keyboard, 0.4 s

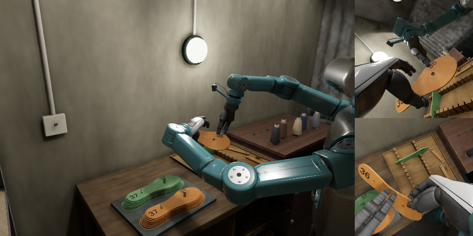R 180 378 991, -46 72 -52, 31 68 66, 0, tips 15 40 124, 24 54 126, 6 53 125. L 103 383 975, 30 70 64, -42 70 -57, 78, tips 15 0 125, 24 -93 125, 7 -93 125. Base. Camera 614, 0 30 95, 100 0 0

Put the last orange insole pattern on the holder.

L> d5 f10 w13 k3 e2 x5 thumb 0 -3 0 index 0 4 0 middle 0 2 0
